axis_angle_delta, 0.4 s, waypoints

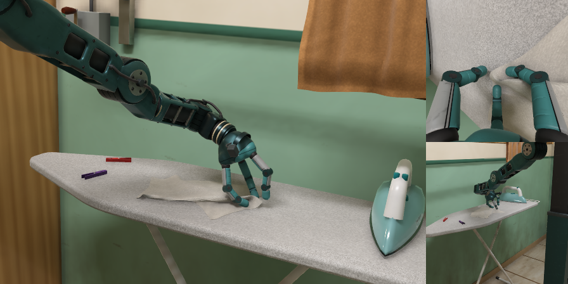R 577 -296 900, -7 -50 -86, 13 85 -50, 40, tips 0 -30 153, 24 14 151, -24 14 151. Camera -460 -646 1321, 88 40 -26, 42 -90 6

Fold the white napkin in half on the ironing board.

position: -0.3 0.2 -0.9; rotation: 0.61 0.79 0.05 0.6; gripper: 3.5; thumb: 0.0 0.5 0.0; index: -0.1 -0.1 0.1; middle: 0.2 -0.1 0.1
